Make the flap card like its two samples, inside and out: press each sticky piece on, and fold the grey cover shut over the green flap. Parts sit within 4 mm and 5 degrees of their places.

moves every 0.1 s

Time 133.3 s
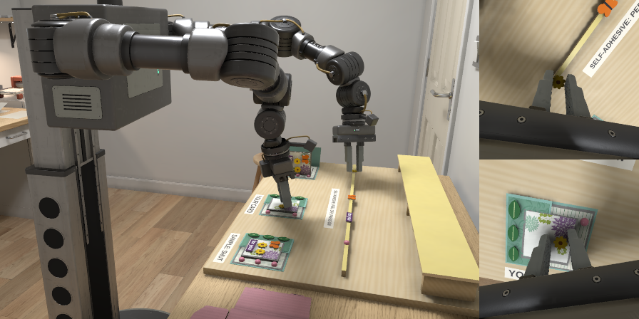C517 R529608508521598503514500401025e504513453 L581601549503597474401500487018e533509602

hold
R500500500
R500501500
R500503500
R500505500
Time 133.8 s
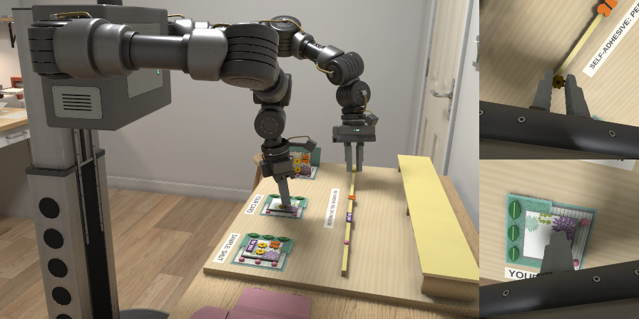C517 R529609508521598503514500401000e504513453 L581601549503597474401500487018e533509602

R500504500
hold
hold
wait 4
L501501500
hold
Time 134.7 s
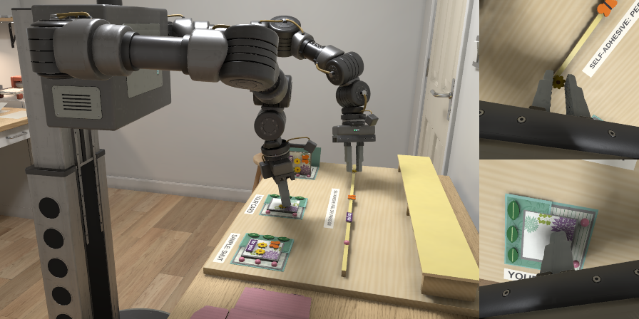C517 R529609508521598503514500401000e504514453 L581601549503597474401500487018e533509602

hold
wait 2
R499500500
R499495500
R500490499500499500524 L498499498
R503483494500496500500 L490499488
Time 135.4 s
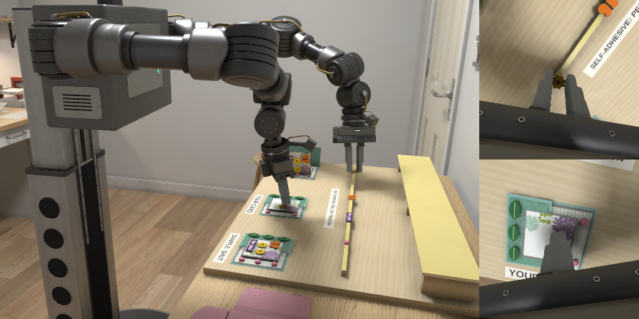C517 R529607508521598503515500401000e504513452 L581601548503597474401500487018e533509602

R506480488501492499500 L481499475
R510485479501487499500e493485475 L472500463
R513494472502483498500e490491468 L466500455500499500500
R516499468502480498500 L463500452
R516500468502480498500 L463500452
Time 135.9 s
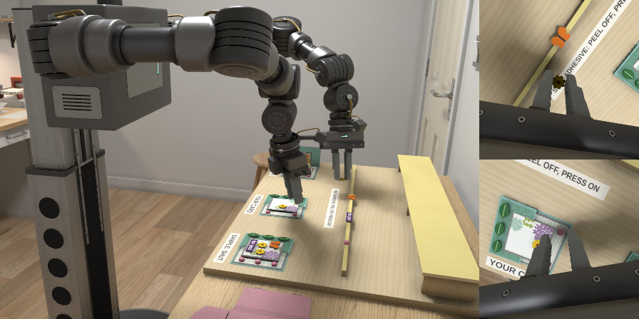C517 R534602497521597510538501408024e500507439 L567601530504597474401500486018e533509595

R516499469502480498500 L464499453
R515499469502480498500 L465499455
R515499469502480498500 L470499462
R516499469501479498500 L476500470500499500500
R516499469501479498500 L487500484
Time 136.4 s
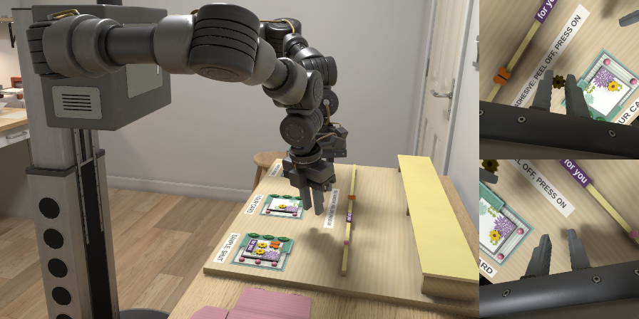C517 R543602481519596521568502427024e493506425 L551601509504597475401500486018e531511581

R516498470502480498500 L496500495
R516499469502480498500
R516499469502480498500
R515499469501480498500 L500500500
R515499470501481497500
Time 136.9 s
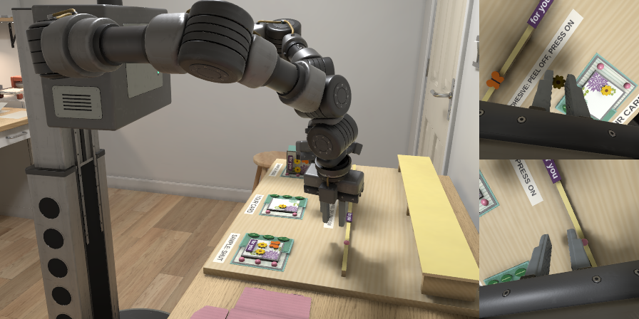C517 R551601465513595530590502456024e491506421 L550601508504597474401500485018e531511580

R513499475501484498500
R510499481501488499500
R505499490501493499500
R502500497500497499500
hold
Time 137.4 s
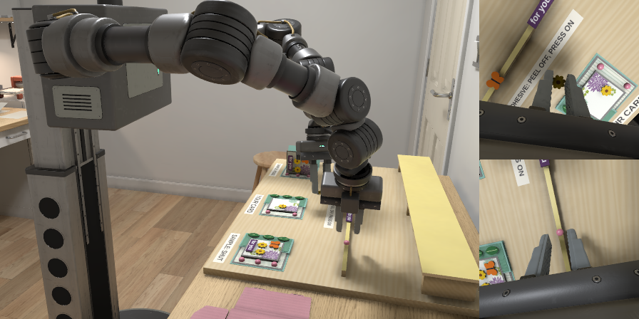C517 R555601456509594533596500473024e492506423 L550601508504597474401500485018e531511580

hold
hold
L488503503
L474506506
L461510509
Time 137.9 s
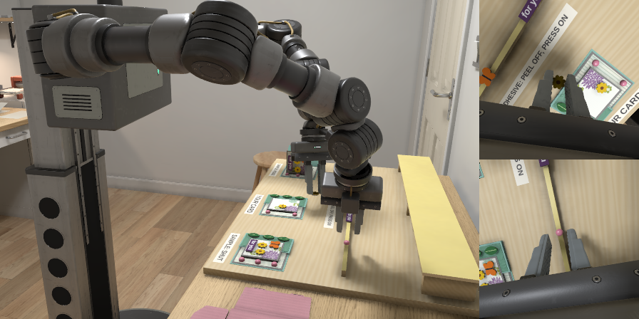C517 R555601456509594533596500473024e492506423 L545602509504597474401500485018e531512582

R499500501 L455511511
R500506502 L458510511
R501512504 L469508508
R502514505 L483509504
R502513504 L494511501
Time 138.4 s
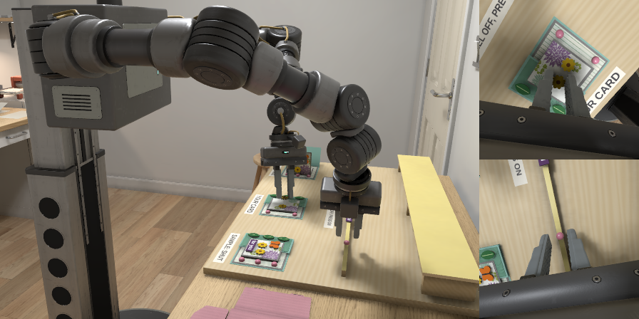C517 R556605458509594533596500473024e493509424 L528607513504597474401500485018e532516587

R501511503 L499509500
R500509502 L500506500
R500505501
hold
hold
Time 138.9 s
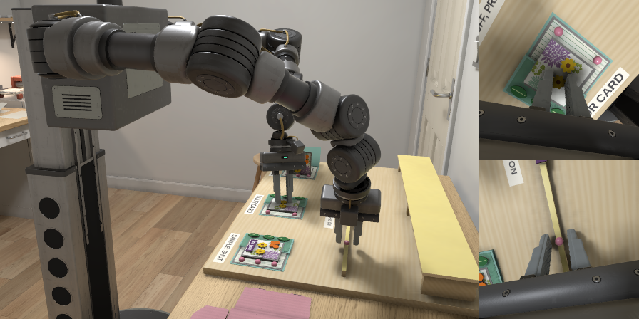C517 R556608459509594533596500473024e494512426 L528610513504597474401500485018e532518586

R500500500500500500476 L500500500500500500510
L500500500500500500507
hold
hold
hold
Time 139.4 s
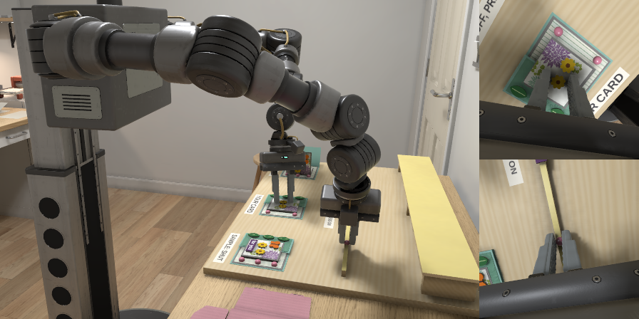C517 R556608459509594533596500473010e494512426 L528610513504597474401500485025e532518586

hold
R499499500
R499492500 L500497498
R500485500 L501494497
R500482500 L501495497
R500484500 L500498499
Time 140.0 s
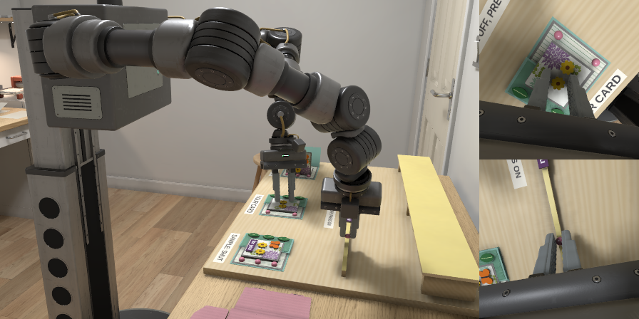C517 R556604459510594533596500473010e493508425 L528608512504597474401500485025e532517585

R500490500
R500496500
hold
L500500500500500500475
hold
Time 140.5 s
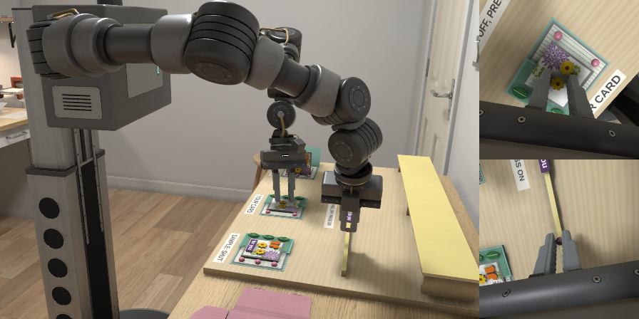C517 R556601459509594533596500473010e493506424 L528608512504597474401500485017e532517585

hold
hold
hold
L500503500e500497499
L500505500e500500498
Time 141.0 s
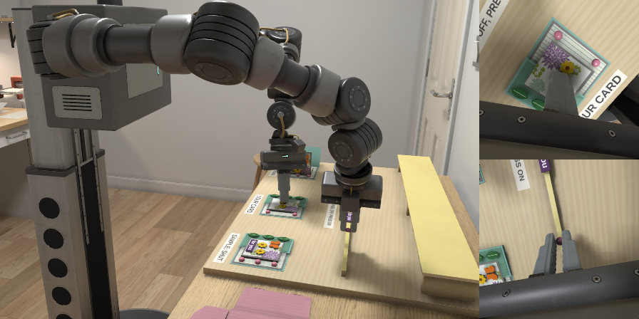C517 R556601459509594533596500473010e493506424 L528609512504597474401500485000e532516585

Re501496501
hold
hold
hold
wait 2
L499500500
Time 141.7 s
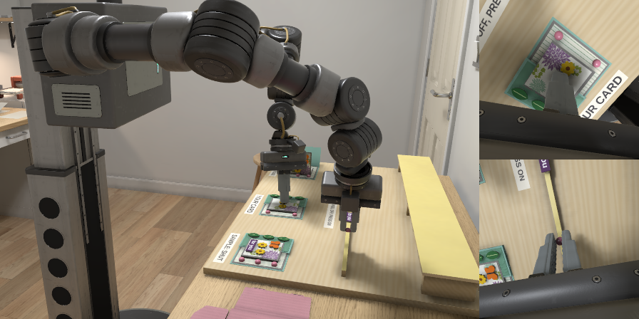C517 R556601459509594533596500473010e493506425 L528609512504597474401500485000e532516585

L499495500
L500490501500500500540
L505483501500496499540
L511481502500492499540
L518486503499487499535
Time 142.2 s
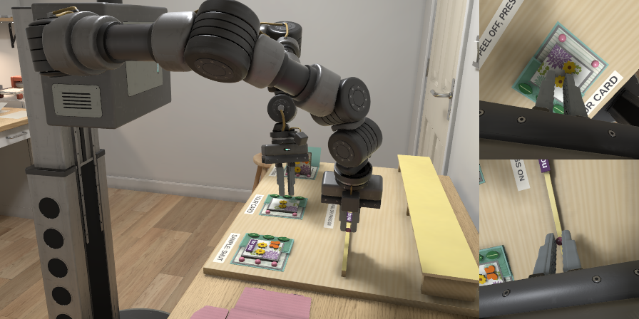C517 R556601459509594533596500473010e493506425 L530603512506597475402501480020e532512586

L524494504499482500500
L527498504499480500500
L528499505499480499500
L526499505499480499500
R499500503 L526499505499480499500
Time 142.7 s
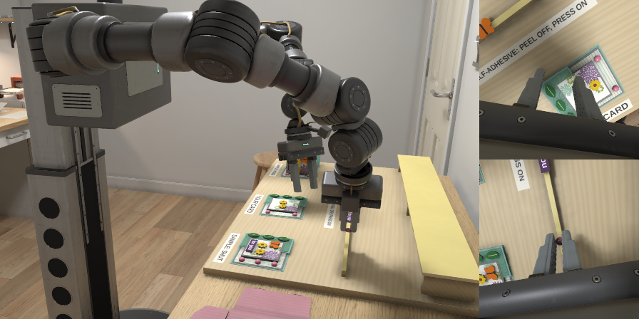C517 R556601459509594533596500473010e493506425 L543602515515596476414501449041e532512588

R496500515 L527499504499480499500
R493500529 L527499504499480499500
R489499543500499500500 L526499505499480499500
R487499553 L526498505499480499500
R485499558500499500500 L527498505500480498500
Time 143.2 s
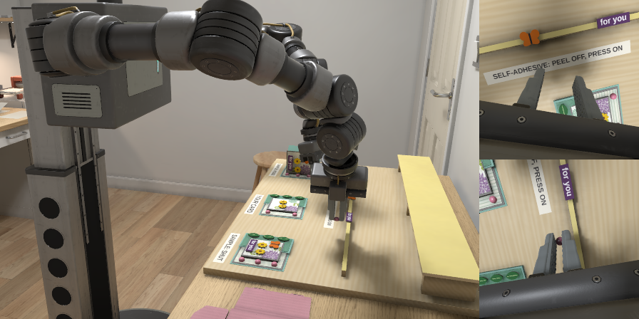C517 R553601472509594533597500474010e495505428 L556601517523595481435500424041e532514586

R486499557500499501500 L527499505500480498500
R488499547 L527499504499480499500
R491500535500499500500 L526499504499481499500
R495500519 L522499504499484499500
L516499502499488499500
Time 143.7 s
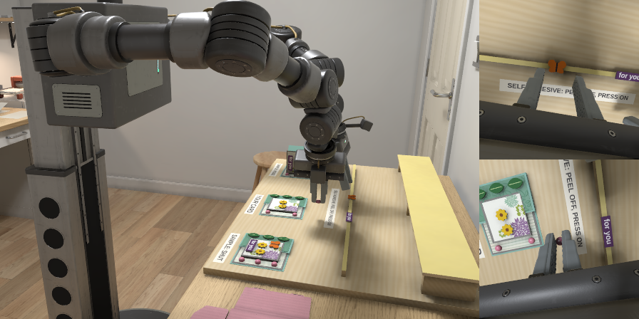C517 R547601496508594533597500476010e499505437 L570601519530595490467500405041e531515580

R499499500501500500500 L509499501500493499500
hold
hold
R500500500
hold
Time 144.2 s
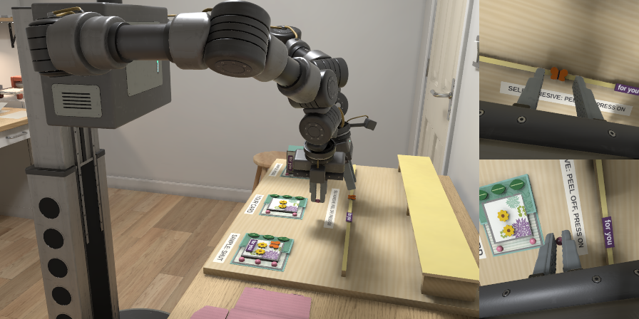C517 R546601496508594533597500476010e499506436 L573600520531595492473500404041e530515579

R494502502
R483506505
R470510508
R458513511 L499500500
R458513511 L501503500
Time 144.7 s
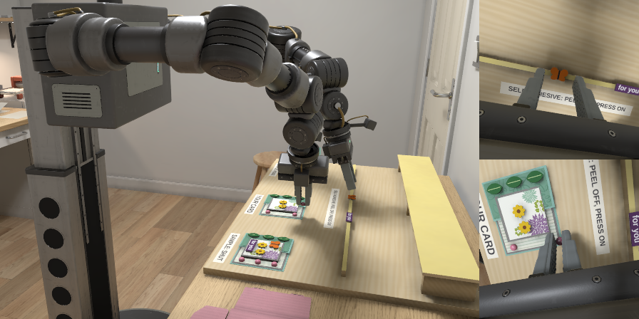C517 R538604498509594533597500476010e497508433 L573600520532595492473500404041e530515579

R464511510 L503509499
R478509506 L505513498
R491511503 L505514497
R498511501 L504512498
R500508500 L502510499
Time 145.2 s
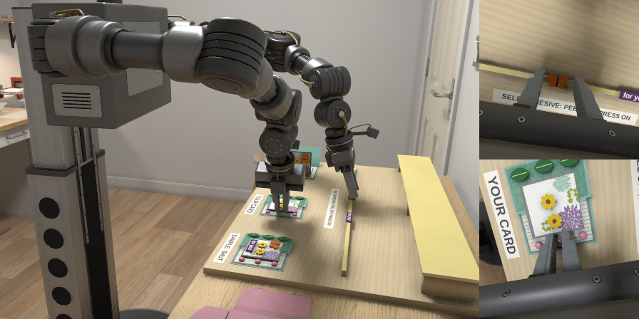C517 R525610502508594533597500476010e496512431 L575606519531595492473500404041e530519576

R500504500 L501507500
hold
hold
hold
R500500500500500500510 L500500500500500500477
R500500500500500500506
